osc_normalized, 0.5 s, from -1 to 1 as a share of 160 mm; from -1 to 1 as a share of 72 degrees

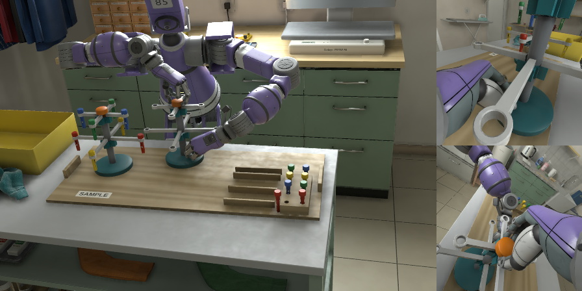R 443 65 242, 0 0 -100, 35 94 0, 38, tips 15 16 124, 24 68 126, 6 70 125, -10 40 66. L 462 97 48, -44 -51 -74, -65 75 -13, 4, tips 15 -38 125, 23 -56 125, 6 -57 125, -10 -40 66. Base. Camera 2021 410 934, -87 -12 -48, -9 99 -9

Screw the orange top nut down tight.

[0.001, 0.001, 0.001, -0.001, 0.001, -0.610, 0.60, 0.010, 0.132, -0.028, -0.007, -0.053, -0.016, -0.002, -0.059, -0.018, 0.000, 0.003, -0.007, 0.000, 0.000, 0.000, 0.000, 0.000, 0.000, 0.83, 0.000, 0.000, 0.000, 0.000, 0.000, 0.000, 0.000, 0.000, 0.000, 0.000, 0.000, 0.000, 0.000, 0.000, 0.000]
